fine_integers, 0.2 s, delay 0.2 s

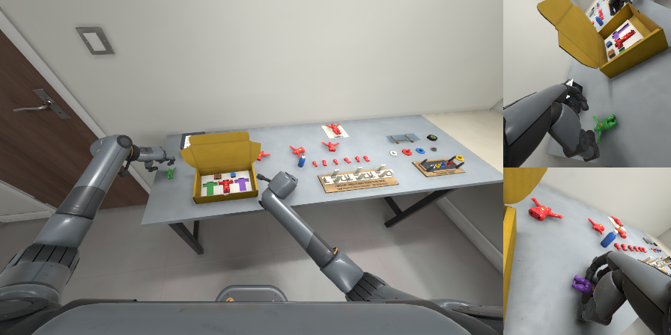R 536 -136 -2, 3 7 -100, 81 -59 -1, 11, tips 17 26 107, 25 64 108, 6 44 72, -13 40 64. L 616 400 69, 20 8 -98, -57 82 -4, 24, tips 17 -18 108, 26 -73 109, 6 -43 75, -13 -41 67. Base. Head 0 50. Camera 127 0 645, 64 0 -77, 0 -100 0
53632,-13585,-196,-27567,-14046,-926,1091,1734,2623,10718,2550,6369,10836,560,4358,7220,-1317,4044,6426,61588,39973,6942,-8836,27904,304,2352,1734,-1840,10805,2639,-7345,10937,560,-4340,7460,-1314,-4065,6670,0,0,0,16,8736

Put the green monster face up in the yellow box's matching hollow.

53625,-13696,3152,-27573,-14031,-889,0,1734,3022,10618,2450,5876,10658,560,4360,6769,-1321,4046,5963,61617,39972,6928,-8837,27907,308,2382,1743,-1846,10805,2657,-7382,10931,560,-4348,7386,-1320,-4064,6680,0,0,4,21,8736
